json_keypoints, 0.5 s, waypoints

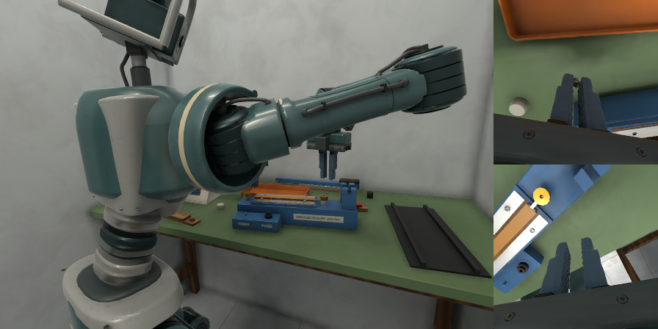R 429 -229 184, 0 0 -100, -8 -100 0, 15. L 485 95 88, 0 0 -100, 0 -100 0, 8. Base. Camera -244 -515 391, 73 64 -23, 65 -76 -6
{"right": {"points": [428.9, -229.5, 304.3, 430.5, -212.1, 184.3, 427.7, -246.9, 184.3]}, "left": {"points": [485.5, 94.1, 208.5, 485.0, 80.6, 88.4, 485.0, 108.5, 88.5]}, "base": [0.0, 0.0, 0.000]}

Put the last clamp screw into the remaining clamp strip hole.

{"right": {"points": [428.7, -229.7, 304.2, 430.4, -212.3, 184.2, 427.5, -247.1, 184.2]}, "left": {"points": [430.2, 5.3, 231.4, 433.8, -3.3, 111.3, 426.2, 15.3, 111.5]}}
